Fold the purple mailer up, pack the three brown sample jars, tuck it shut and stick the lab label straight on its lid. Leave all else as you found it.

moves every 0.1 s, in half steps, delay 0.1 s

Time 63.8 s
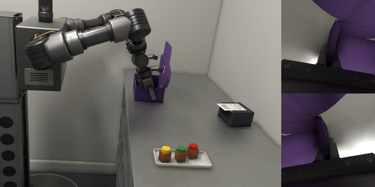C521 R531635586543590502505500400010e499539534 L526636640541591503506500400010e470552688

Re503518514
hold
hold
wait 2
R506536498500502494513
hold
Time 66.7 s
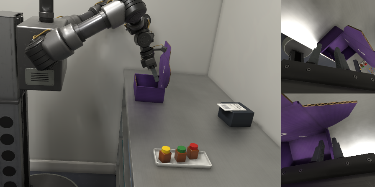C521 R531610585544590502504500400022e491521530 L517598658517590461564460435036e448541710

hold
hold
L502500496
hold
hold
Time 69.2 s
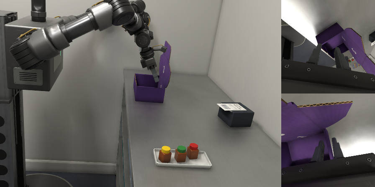C521 R531610584544590501504499400022e480525530 L515595662515586451574457448036e444543709

R498498508502498500500 L494500506
hold
hold
hold
hold
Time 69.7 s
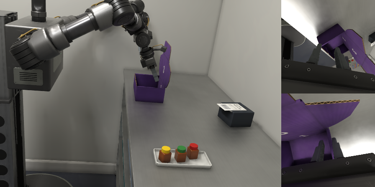C521 R531610586544590503505500400022e480525531 L514595663515586451575457449036e443544711

hold
hold
R485494455500502496507 L517484491477494515500e519490481
R470488410499504490514 L537470482456488529500e540482460
R460488376501504486500 L551458477442484538500e559486442
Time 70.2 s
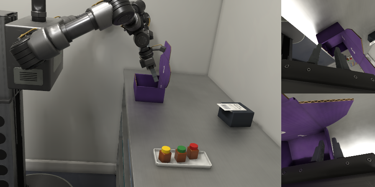C521 R529609582545589502504500400023e480524529 L516594663511582443579458455036e444543710

R460494372501504486512 L550458473442484538500e564502440
R462496370501504488500 L549458477440484538500
R464496374499506490503 L547460481438482540500
R472498371500508492500e480486397 L547462483438482540500
R482502369498512492500 L547462477438484540500e548570461
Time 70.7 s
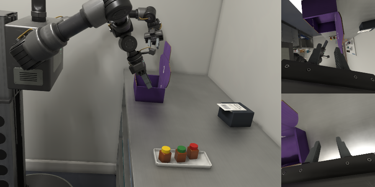C521 R520608551555584501500501400044e478518502 L528583657500547412595472486036e459544694

R494502366500514496500 L549460475440484538500e537576476
R502502368500516498500 L546464471442484538500e527576484
R508502367500516500500 L537470456454486529500e521558483
R512504367498516500500 L526480440467490520500
R512504369498518500500 L513490453485496509500
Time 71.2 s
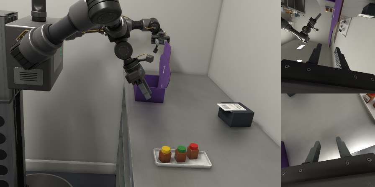C521 R519608519557582494489501401044e471518475 L539575649504505400600498504036e468560687

R514502367498518500500 L505496478494498504500
R512502369500518500500e450534403
R512502371500518500500e446540405
R512502371500518500500e448556407
R514506367498518500500
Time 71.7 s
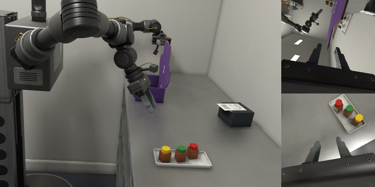C521 R522609487555582485474500403044e459527450 L540574645506500400600502506036e470563685

R516508367498518500500
R518512373500516498500
R524530400500512498500
R530550430500508500500e497558476
R524542462498504500500e507538492
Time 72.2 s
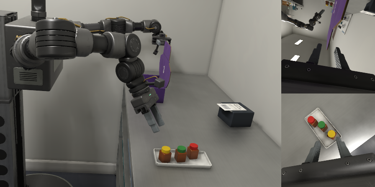C521 R528615456553582478462500408044e448544432 L539574644506500400600502506036e470562685

R513520487
hold
hold
hold
hold
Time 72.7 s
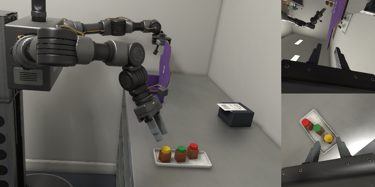C521 R529617454553582478461500408044e448547431 L540574645506500400600502506036e470563685

R502502498 L502500498
L504500498
R502500500 L502498498
hold
hold
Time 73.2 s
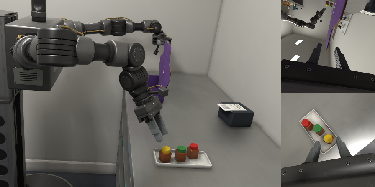C521 R529618454553582478461500408044e448547431 L540574644506500400600502506036e471563684

hold
R506512498e504514498 L500500500
R512526495e510528497
R517536491
R519536491
R518534493e510528499
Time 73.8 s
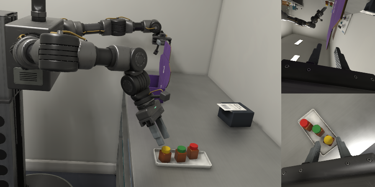C521 R532622453553582478461500408044e450550431 L540574644506500400600502506036e471562684

R514532495e510530499
R510520495
hold
R500500500
R498500500500500500479
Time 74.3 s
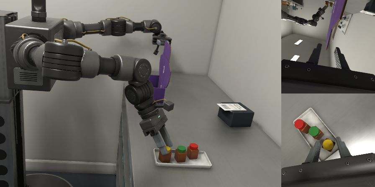C521 R535628452553582478461500408044e452555431 L540574644506500400600502506036e471563684

hold
R500500500
hold
R500494502
R496470502
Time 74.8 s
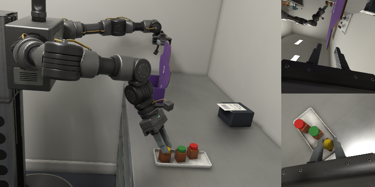C521 R535628452553582478461500408028e452555431 L540574644506500400600502506036e471563684

R492442504
R486424505
R484424507
R488450505
hold
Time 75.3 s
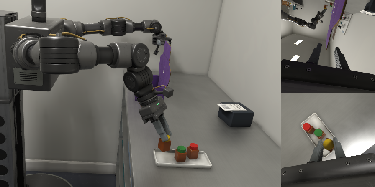C521 R533615453553582478461500408028e450550431 L540574644506500400600502506036e471563684

hold
hold
hold
hold
hold
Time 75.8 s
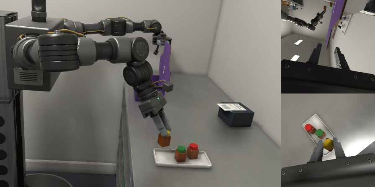C521 R532613453553582478461500408028e449549431 L540574644506500400600502506036e471563684

R498498500
hold
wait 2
R478470529500498500500e496476504
R458446561500494500500e495448514
R456450597500490500500e510434531
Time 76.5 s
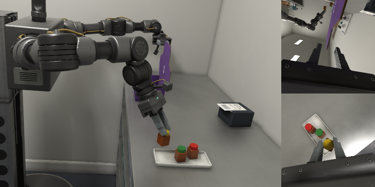C521 R531611454553582478461500408028e449548431 L540574644506500400600502506036e471563684

R469476618500486500500e531432552
R482494631500484500500e546436565
R488500635500482502500e555444575
R486502633500482502500e557454579
R484500631500482500500e557460587
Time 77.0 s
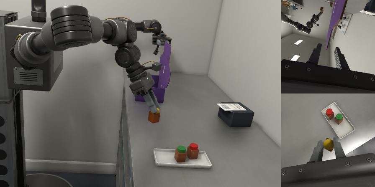C521 R524605482555582484472500404028e456533444 L540574644506500400600502506036e471563684

R482498633502482500500e554462591
R482500633502482500500e550464597
R484500633502482500500e543460608
R486500631500482500500e531454616
R486500633500482500500e527460619
